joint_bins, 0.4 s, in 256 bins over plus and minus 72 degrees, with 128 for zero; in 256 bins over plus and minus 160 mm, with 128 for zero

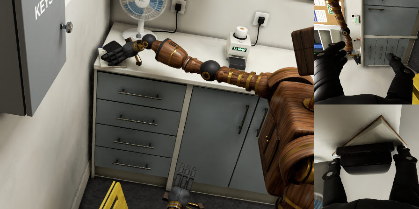R joints 73 27 25 6 -48 -88, 859 -622 938, 70 -34 -63, 44 90 1, 126, tips 0 -75 145, 23 78 145, 0 74 146, -23 96 135. L joints 10 19 99 -71 98 106, 450 119 864, -18 -98 -7, 6 6 -100, 101, tips 0 60 144, 23 -58 146, 0 -58 146, -23 -58 146. Torso joints 614. Camera 584 1136 1949, 1 -81 -59, -99 -10 12

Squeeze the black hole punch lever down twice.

119 129 147 130 117 131 255 128 128 128 128 127 128 128 128 128 128 133 124 128 128 128 128 128 128 204 128 128 128 128 128 128 128 128 128 128 128 128 128
